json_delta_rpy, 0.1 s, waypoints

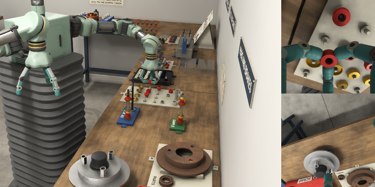R 382 -368 284, 0 0 -100, 55 84 0, 142, tips 0 -82 147, 71 41 147, -71 41 147. L 436 426 47, 0 0 -100, 97 -24 0, 20, tips 0 18 132, 15 -9 131, -15 -9 131. Base. Camera 1246 -1190 776, -43 81 -40, 87 49 3

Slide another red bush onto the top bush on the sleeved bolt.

{"right": {"position": {"x": 0.3, "y": -0.8, "z": -0.4}, "rotation": {"roll": 0.0, "pitch": -0.1, "yaw": 0.0}}, "left": {"position": {"x": 22.0, "y": -99.7, "z": 63.0}, "rotation": {"roll": 0.0, "pitch": 0.0, "yaw": -0.3}, "grip": 0.03, "thumb": {"thumb_x": 0.0, "thumb_y": -9.1, "thumb_z": -5.3}, "index": {"index_x": -11.0, "index_y": 7.0, "index_z": -7.4}, "middle": {"middle_x": 10.6, "middle_y": 6.8, "middle_z": -7.2}}, "base": {"forward": -0.1, "left": 0.5, "turn_left": 0.0}}
